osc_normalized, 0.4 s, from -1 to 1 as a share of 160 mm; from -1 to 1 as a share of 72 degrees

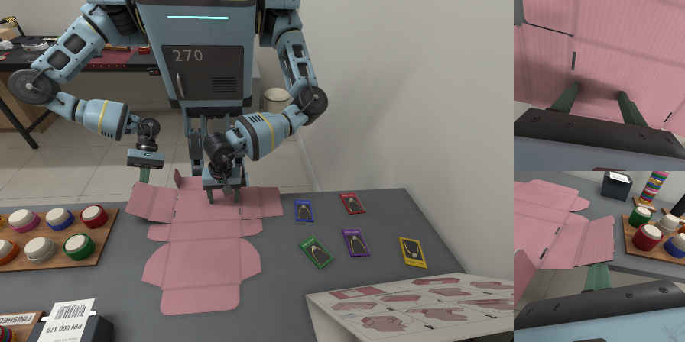R 398 -215 793, 88 -2 -48, 19 -91 38, 0. L 451 46 775, 1 0 -100, -1 -100 0, 70. Base. Camera 941 86 1374, -71 9 -69, 10 99 3

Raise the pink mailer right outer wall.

[0.048, 0.444, 0.305, 0.065, 0.194, -0.052, 1.00, 0.000, 0.000, 0.000, 0.000, 0.000, 0.000, -0.28, 0.000, 0.000, 0.000]
